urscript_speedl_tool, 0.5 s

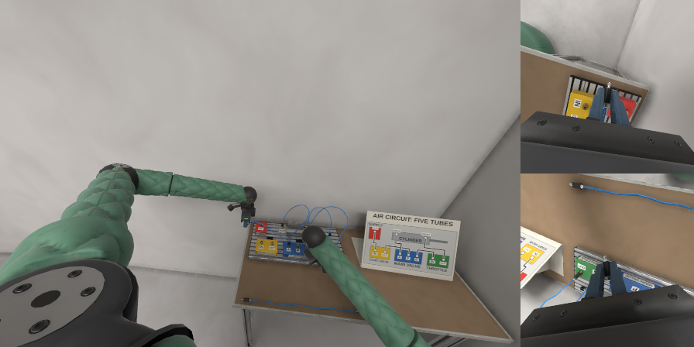R 271 746 446, 34 93 11, -88 36 -32, 12. L -82 747 663, -11 99 3, 2 -3 100, 12. Base. Camera 906, 0 53 85, 100 0 0

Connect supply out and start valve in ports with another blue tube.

speedl(in_tool([-0.108, 0.146, -0.103, -0.07, -0.29, 0.88]), a=5) # right
rq_move(254) # right
speedl(in_tool([-0.043, 0.110, -0.047, -0.01, -0.44, -0.05]), a=5) # left
rq_move(255) # left
set_base([0.000, 0.000, 0.000])
